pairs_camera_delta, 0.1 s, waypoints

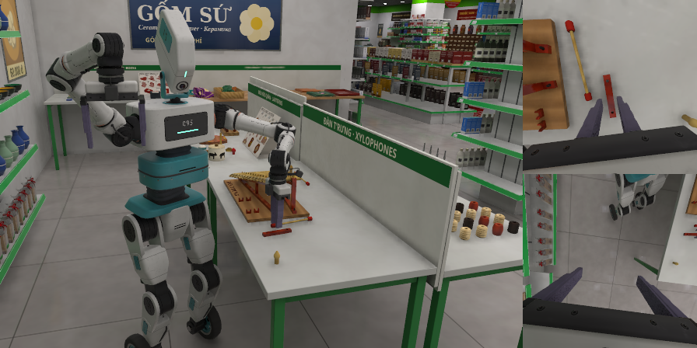R -400 -88 1170, -2 95 32, 97 -7 25, 128. L 59 188 1632, -2 95 32, 38 30 -88, 34. Base. Camera 739, 2 -95 -31

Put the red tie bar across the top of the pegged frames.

R: position x=+1 y=+0 z=+0 rotation rx=+0.1 ry=-0.6 rz=-0.1 | L: position x=+0 y=+2 z=+1 rotation rx=-0.3 ry=+0.0 rz=-0.1 | base forward=+0 left=+0 turn_left=+0.0
